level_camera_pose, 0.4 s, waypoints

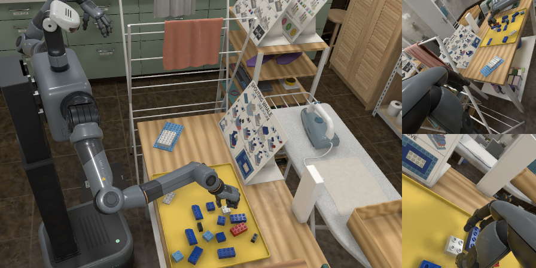R 194 1267 953, 0 100 0, 100 0 9, 25, tips 17 18 123, 26 75 125, 6 43 75, -13 40 67. L -435 925 1671, 0 100 0, -93 0 38, 96, tips 17 13 122, 29 -106 123, 6 -107 125, -18 -107 121. Base. Camera 2129, 5 68 73, 100 -7 0
R548817488500600500600500509025t500500500i500500500m500500500r500500500 L391731668500600500407500538096t500500500i500500500m500500500r500500500 B500500500

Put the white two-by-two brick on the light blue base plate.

R548822489500600500600500509024t500502500i500499500r500500501
